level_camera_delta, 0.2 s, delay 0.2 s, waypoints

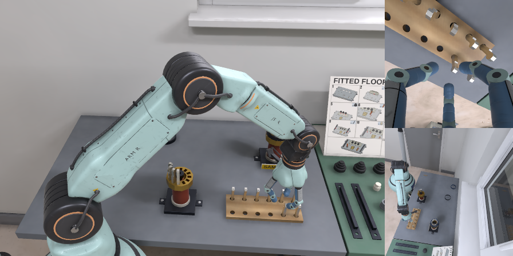R 269 798 671, -1 100 0, 100 1 -2, 37, tips 0 -26 147, 23 13 147, -22 13 147. Base. Camera 1755, 0 62 79, 100 1 0

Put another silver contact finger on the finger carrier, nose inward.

R504529499501505499501t500500500i500499500m500500500 B500500500
